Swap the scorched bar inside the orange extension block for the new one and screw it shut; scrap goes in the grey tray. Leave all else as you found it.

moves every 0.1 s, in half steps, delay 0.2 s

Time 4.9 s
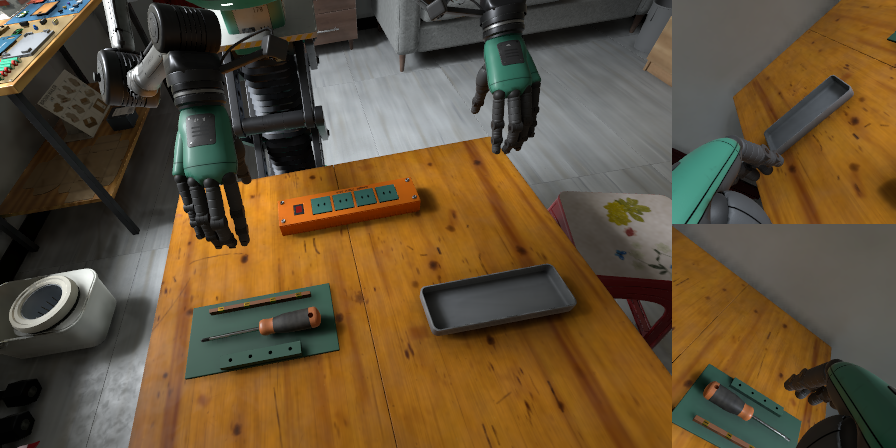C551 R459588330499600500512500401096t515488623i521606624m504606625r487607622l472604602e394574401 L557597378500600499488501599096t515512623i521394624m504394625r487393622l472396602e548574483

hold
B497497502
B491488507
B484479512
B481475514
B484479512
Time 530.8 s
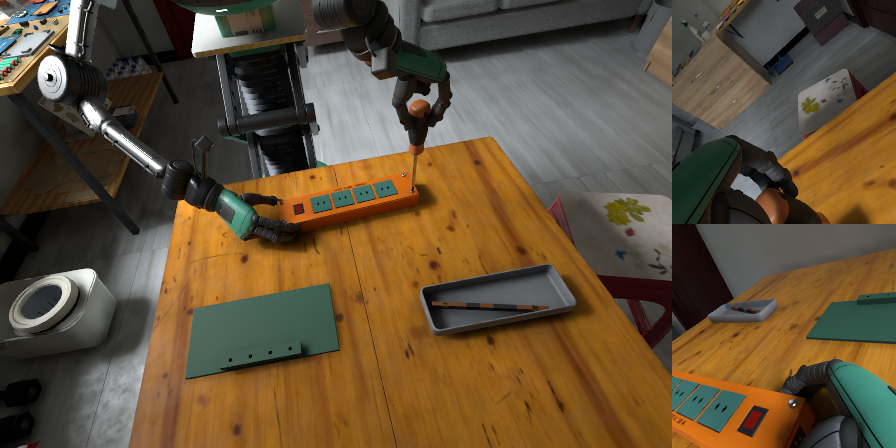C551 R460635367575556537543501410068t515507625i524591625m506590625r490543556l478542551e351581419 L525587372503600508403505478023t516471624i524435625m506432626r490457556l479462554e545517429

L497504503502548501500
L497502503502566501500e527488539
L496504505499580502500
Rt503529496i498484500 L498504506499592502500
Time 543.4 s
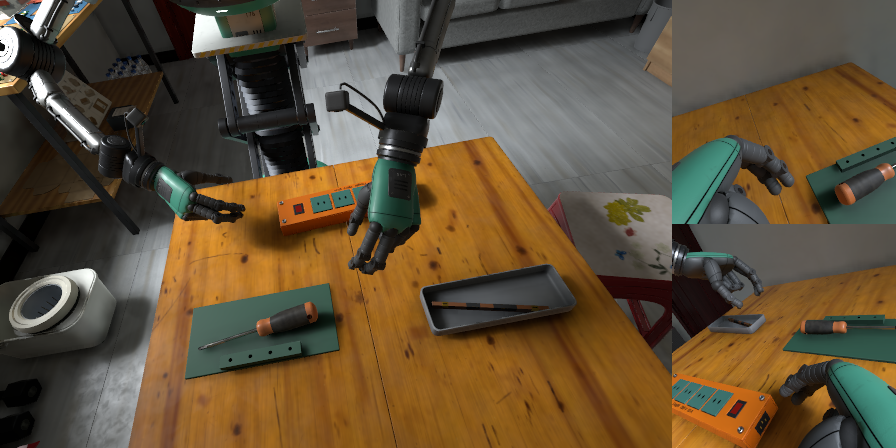C551 R436621369574556537543502410084t515497624i524596625m506596625r490540566l479539560e330569427 L497606323455589494486500599048t515485624i524422626m507421626r490460566l479461559e542530424

hold
hold
hold
hold
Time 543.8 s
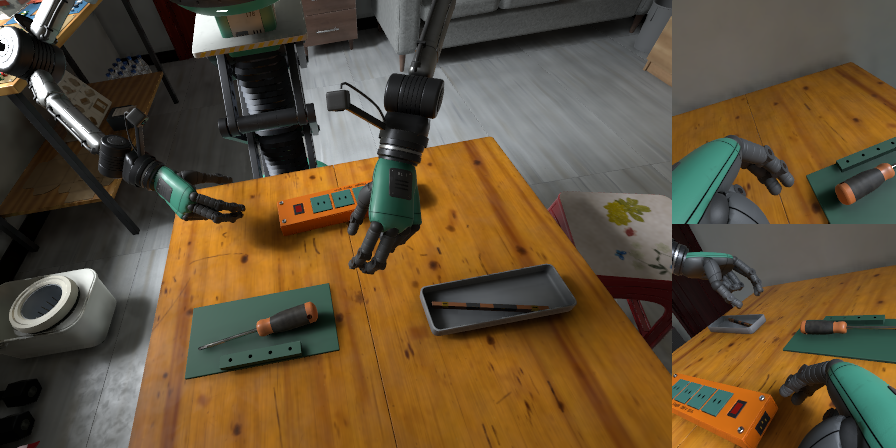C551 R436621369574556537543502410084t515497624i524596625m506596625r490540566l479539560e330569427 L497606323455589494486500599048t515485624i524422626m507421626r490460566l479461559e542530424

hold
hold
hold
hold
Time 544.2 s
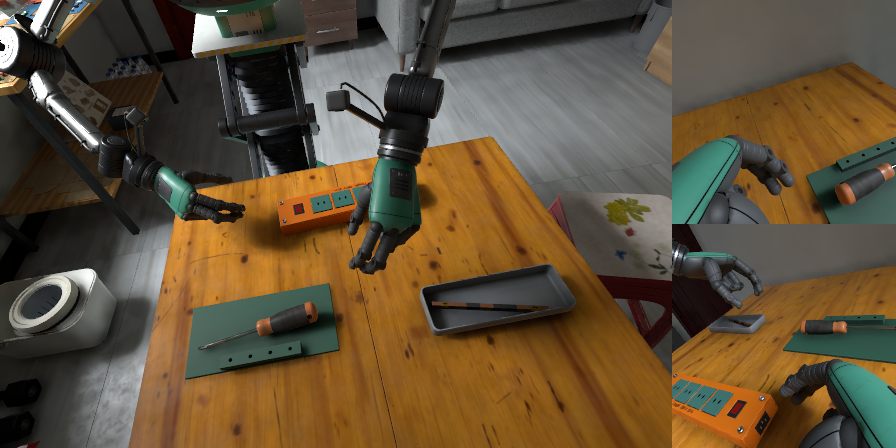C551 R436621369574556537543502410084t515497624i524596625m506596625r490540566l479539560e330569427 L497606323455589494486500599048t515485624i524422626m507421626r490460566l479461559e542530424

done
